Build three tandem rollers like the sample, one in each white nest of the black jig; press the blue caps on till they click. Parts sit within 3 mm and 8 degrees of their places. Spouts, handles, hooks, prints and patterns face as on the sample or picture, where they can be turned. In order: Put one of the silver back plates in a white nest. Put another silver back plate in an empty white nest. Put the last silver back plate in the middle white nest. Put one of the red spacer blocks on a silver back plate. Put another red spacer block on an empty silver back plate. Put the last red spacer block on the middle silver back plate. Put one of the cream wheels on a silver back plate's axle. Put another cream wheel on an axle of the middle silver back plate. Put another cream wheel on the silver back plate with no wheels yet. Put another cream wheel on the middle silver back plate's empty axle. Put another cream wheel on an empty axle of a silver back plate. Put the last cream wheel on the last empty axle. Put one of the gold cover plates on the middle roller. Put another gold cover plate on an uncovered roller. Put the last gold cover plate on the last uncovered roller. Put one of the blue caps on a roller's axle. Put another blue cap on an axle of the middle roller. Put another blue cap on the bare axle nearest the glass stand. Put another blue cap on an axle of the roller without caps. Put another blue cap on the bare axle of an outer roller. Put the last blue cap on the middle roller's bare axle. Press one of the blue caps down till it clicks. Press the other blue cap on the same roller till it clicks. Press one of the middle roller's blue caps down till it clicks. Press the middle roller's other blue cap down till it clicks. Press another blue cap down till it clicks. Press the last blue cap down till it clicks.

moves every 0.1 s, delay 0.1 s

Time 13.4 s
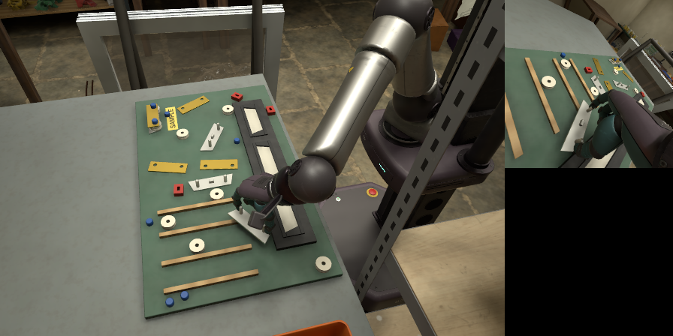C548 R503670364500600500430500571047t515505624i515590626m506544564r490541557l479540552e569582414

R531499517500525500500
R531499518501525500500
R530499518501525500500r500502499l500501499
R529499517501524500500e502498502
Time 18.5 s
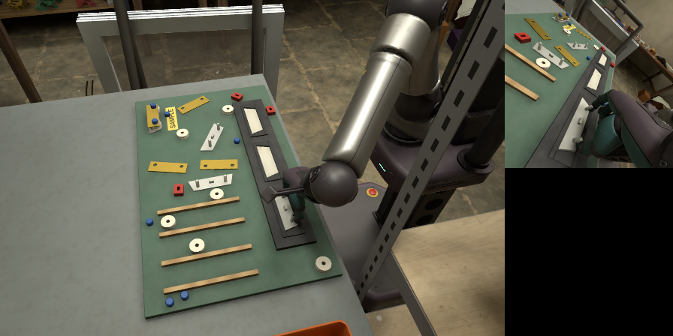C548 R524674375497600500478499598038t513512624i514585626m506545563r490543556l478542551e574580414

Rt503507500i502491500
Rt503507500
R500499501i502491499
Rt503507499i502491499
hold
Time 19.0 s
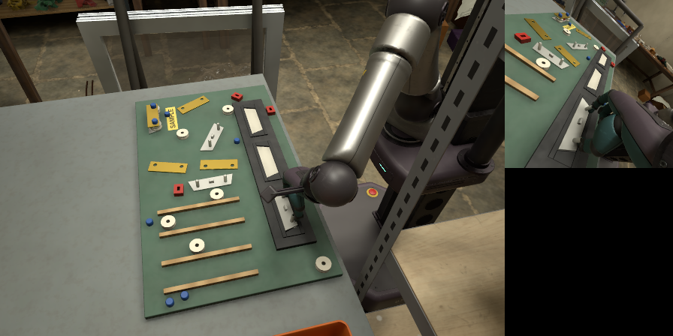C548 R524674375497600500478499598033t513515624i514582625m506545563r490543556l478542551e574580414

Rt502507500i501492500m500500501r500499501l501499501
R499501500t502506500i501492500
Rt502507500i501491500
R500499501
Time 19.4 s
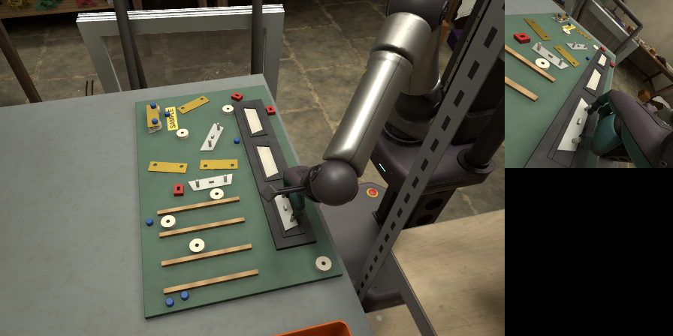C548 R524674375497600500478499598024t513521624i515577625m506545563r490542557l478541551e575579414

Rt502506499i501491499m500500499r500501499l500501500
Rt501505499i501491499
R500500500t501504499i501492499l500501499
Rt500504500i501493499
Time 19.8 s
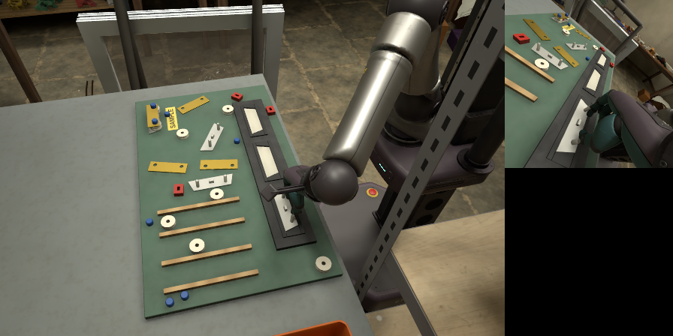C548 R524673375497600500479499598016t515527623i515572625m506545563r490543556l478542552e575579414

R500499501500500500500i501494499
Rt500503500i501495500
Rt500503500i501496500
Rt501504500i501496500
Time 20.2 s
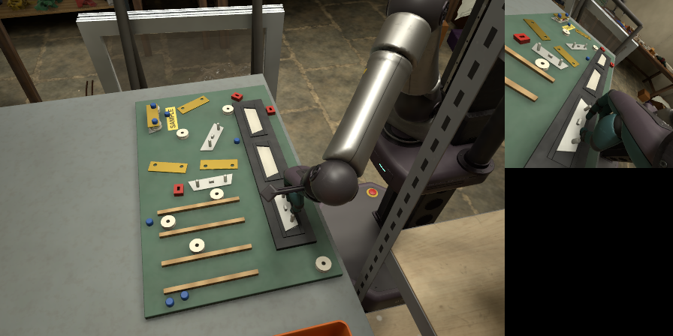C548 R524673375497600500479499598007t515532623i515564624m506545563r490543556l478542551e575579414

R501500501t500501500i500499500
R500501500t499488502i499511502m500499503r500498502l501498502
R500502499499499500500t499472502i499527502m500500506r500498506l501498506
Rt499466501i499532501m500499510
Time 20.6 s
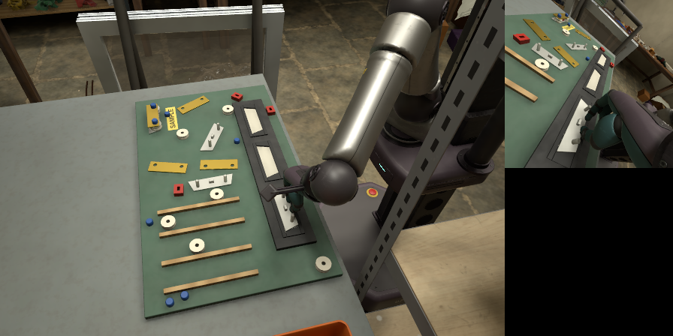C548 R524673375497600500479499598006t515532623i516563624m506545563r490543556l478542551e575579414

Rt501472499i500531499r500499505l500499504
Rt502480498i501520497m500500506
Rt501494499i501506499r500500502l500500502
Rt500500501i500498500m500500501r500500502l500500502
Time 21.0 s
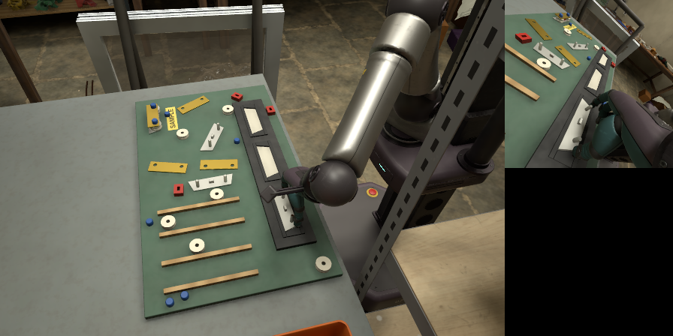C548 R524674375497600500478500598058t515498624i515598625m506544573r490540563l478540557e574580414

Ri500495501r500500502
Rt500502500r500500502l500500501
R500497501
R500495501l501500501
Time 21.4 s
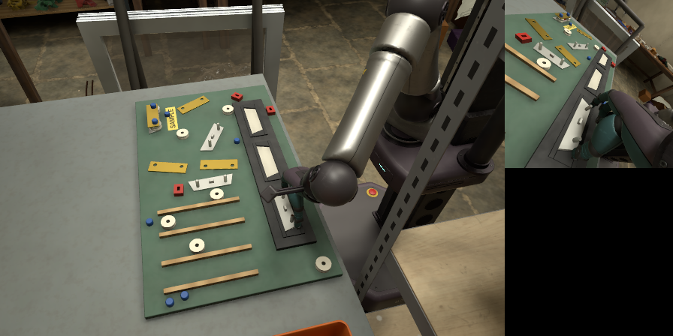C548 R524674375497600500478500598057t515497625i515596625m506544574r490540565l478540559e574579414

R501490501
R501483501
R501480501
R501484501
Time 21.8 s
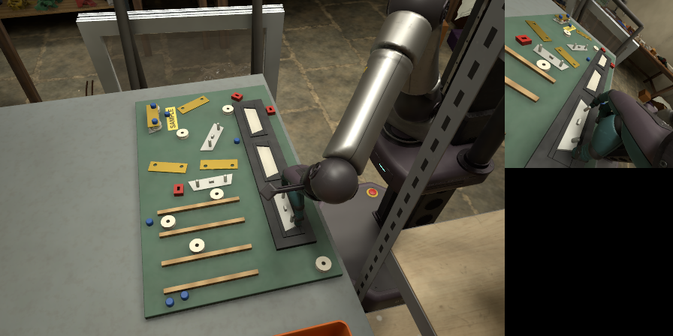C548 R524672375497600500478500597056t515498624i515596625m506544574r490541566l479539560e575579415

hold
hold
hold
hold
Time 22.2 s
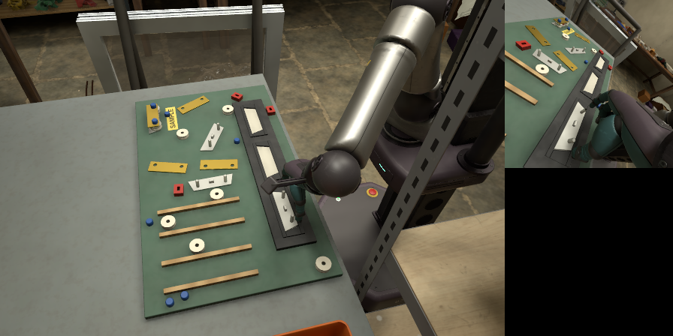C548 R524668375497600499478500597056t515498624i515596625m506544574r490541566l479539560e576578416

R496496506500501500500t500497500i500503500
R491493513500503500500
R480493527500506500500
R471495539500509500500
R462497550500512500500
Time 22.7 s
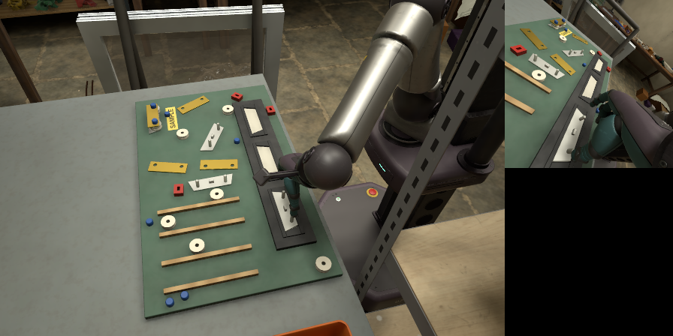C548 R520666379497600500481500598061t515495624i515599625m506544574r490541566l479539560e576578417

R458498556500513500500
R455499559500514500500
R455500560500514500500
R454500560500514499500e476508513
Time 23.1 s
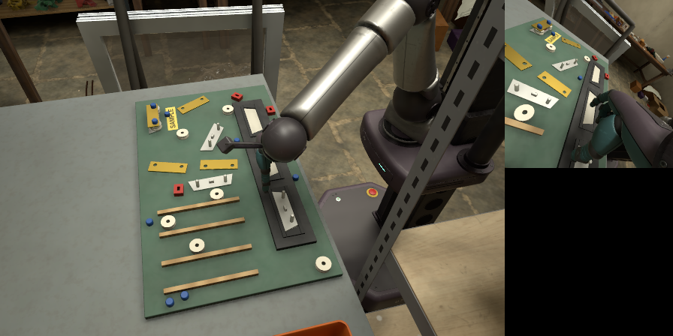C548 R507666396498600500496500600061t515495624i515599625m506544574r490541566l479539560e573578421

R454499560500514499500e473510513
R454499561500515499500e471513513
R455499561500514500500e471515512
R457501558500514500500e470517511
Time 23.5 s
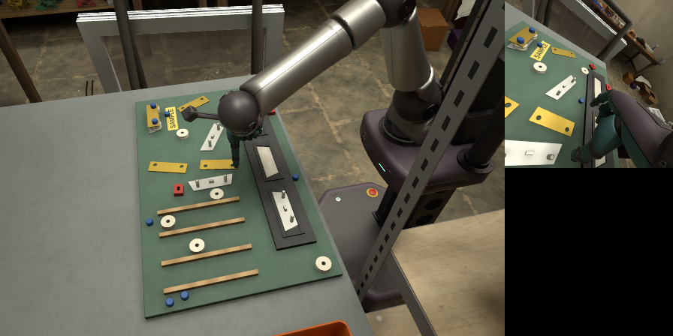C548 R492666415499600500512500599061t515495624i515599625m506544574r490541566l479539560e565580425

R460504554500512500500e470519511
R468509543500510500500e473518508
R477512531500507500500e478515506
R488510518e486510503
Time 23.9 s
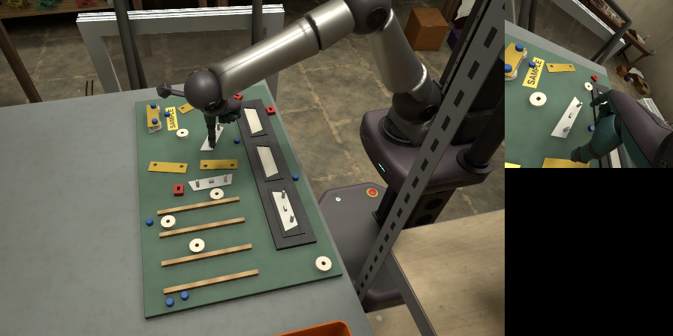C548 R479668431500600500524500597061t515495624i515599625m506544574r490541566l479539560e556586429

R495506509
hold
hold
hold
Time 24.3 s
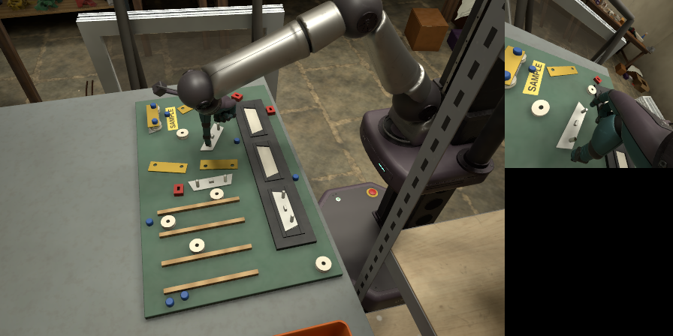C548 R477670434500600500527500596061t515495624i515599625m506544574r490541566l479539560e553588429

R500502503
R499506504
R499511505
R499515504
R500515503
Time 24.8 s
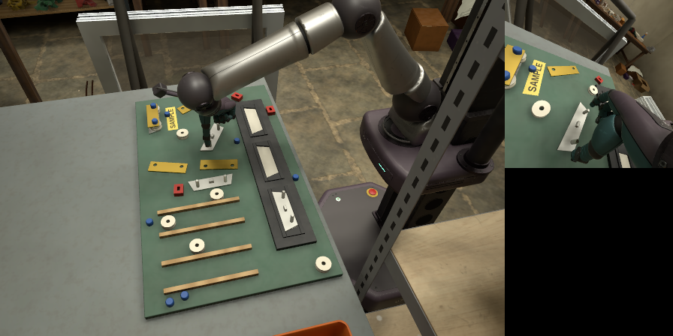C548 R477672435500600500527500596061t515495624i515599625m506544574r490541566l479539560e552589429

R500513502
R501508501
hold
hold
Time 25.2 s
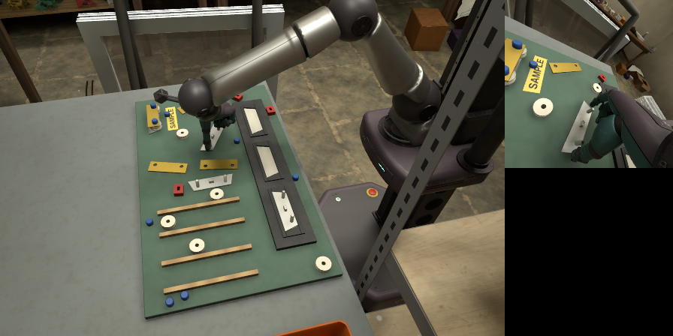C548 R476676436500600500527500596061t515495624i515599625m506544574r490541566l479539560e551590429

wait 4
R501499500
hold
hold
Rt500507500i500493500
hold
Rt500506500i500494500
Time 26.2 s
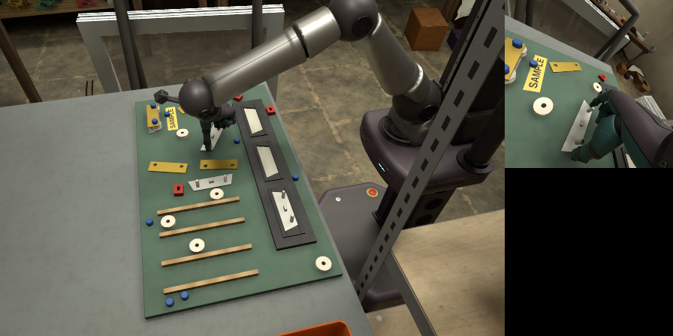C548 R477676435500600500527500596056t515498624i515595625m506544574r490541566l479539560e551590429

Rt500506500i500494500
Rt500507500i500493500
Rt500502500i500498500
Rt500506501i500494501m500500499l500500499
Rt500511501i500490501m500500497r500500497l500500497
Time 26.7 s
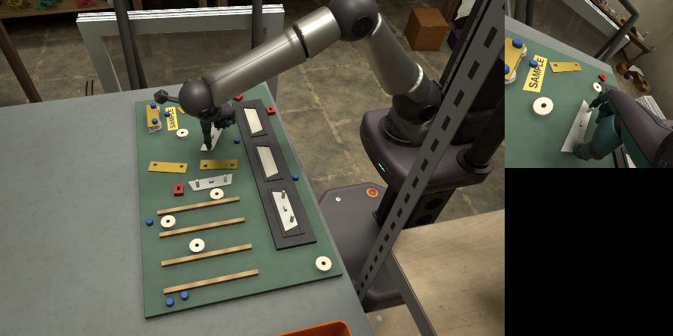C548 R477676435500600500527500596049t515503624i515590625m506544574r490541566l479539560e551590429

hold
R501497501m500500497
R501494501m500500497r500500497l501500498
R503489502m500500497l501501498
